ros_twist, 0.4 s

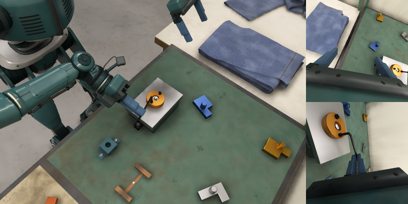R 516 -32 118, 86 19 -47, 47 9 88, 4. L 476 297 198, 64 10 -76, 15 -99 0, 110. Base. Camera 739 -323 746, -29 46 -84, 78 62 7

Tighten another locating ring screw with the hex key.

right_twist: {linear: {x: -0.052, y: 0.004, z: 0.000}, angular: {x: 0.00, y: 0.00, z: -0.70}}
right_gripper: {position: 0.000}
left_twist: {linear: {x: 0.000, y: 0.000, z: 0.000}, angular: {x: 0.00, y: 0.00, z: 0.00}}
left_gripper: {position: 0.110}
cmd_vel: {linear: {x: 0.000, y: 0.000}, angular: {z: 0.000}}
